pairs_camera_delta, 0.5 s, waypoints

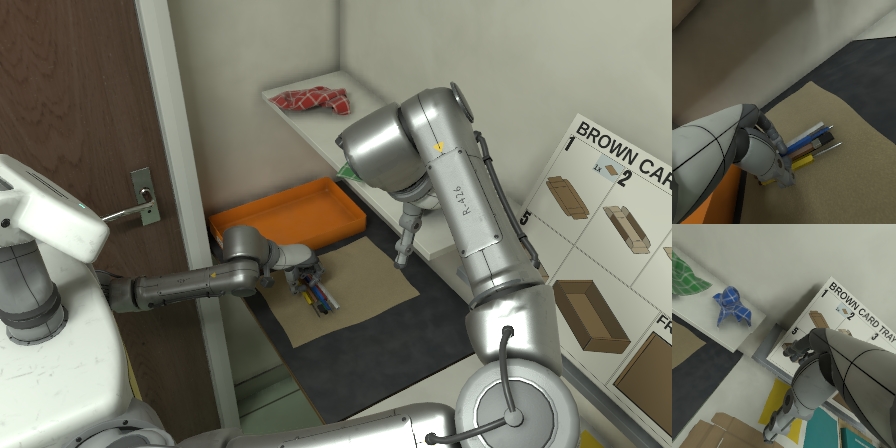R 138 26 925, 0 77 64, 86 -33 39, 104, tips 9 -10 133, 25 112 135, 7 113 135, -11 113 131. L -66 147 1521, 15 70 70, -83 47 -29, 0, tips 18 -40 123, 19 -62 124, 7 -48 70, -11 -45 62. Base. Camera 1108, -1 -77 -64

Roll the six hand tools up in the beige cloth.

R: position x=+0 y=+0 z=+0 | L: position x=+0 y=+0 z=+0 grip=+11 thumb thumb_x=-1 thumb_y=+9 thumb_z=+0 index index_x=-1 index_y=-8 index_z=+0 middle middle_x=+0 middle_y=+1 middle_z=+8 ring ring_x=+0 ring_y=+2 ring_z=+8 | base forward=+0 left=+0 turn_left=+0.0
